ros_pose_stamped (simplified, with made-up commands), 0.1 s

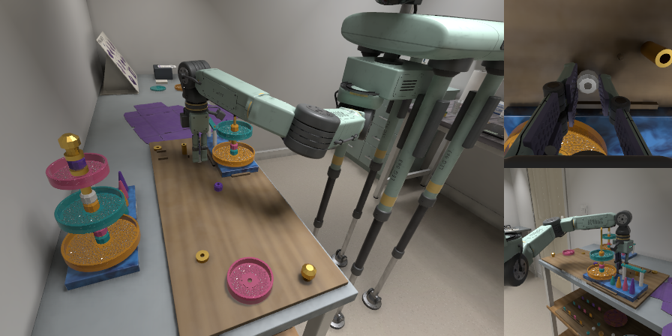R 704 -123 42, 0 0 -100, 2 -100 0, 23. Base. Camera 836 596 450, -35 -77 -53, -93 37 7
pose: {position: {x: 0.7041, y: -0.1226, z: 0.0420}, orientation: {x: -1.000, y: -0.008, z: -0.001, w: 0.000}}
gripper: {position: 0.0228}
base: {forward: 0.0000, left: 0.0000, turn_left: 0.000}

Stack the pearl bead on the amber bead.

pose: {position: {x: 0.7042, y: -0.1226, z: 0.0640}, orientation: {x: -1.000, y: -0.008, z: -0.001, w: 0.000}}
gripper: {position: 0.0121}
base: {forward: -0.0001, left: 0.0001, turn_left: 0.000}
